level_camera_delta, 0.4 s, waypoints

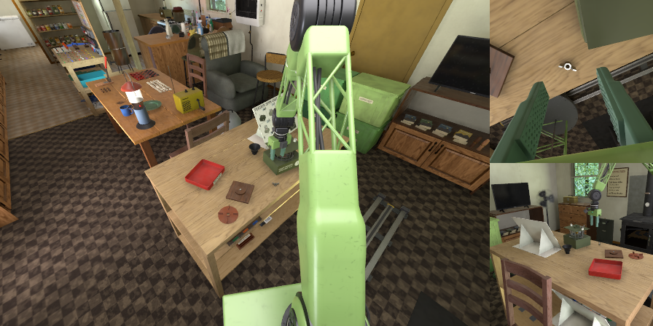R 175 712 811, 0 100 0, 88 0 48, 54. Base. Head -8 43. Camera 892, 0 68 73, 100 0 0

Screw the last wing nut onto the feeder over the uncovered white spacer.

R503632453499558500500 E499500
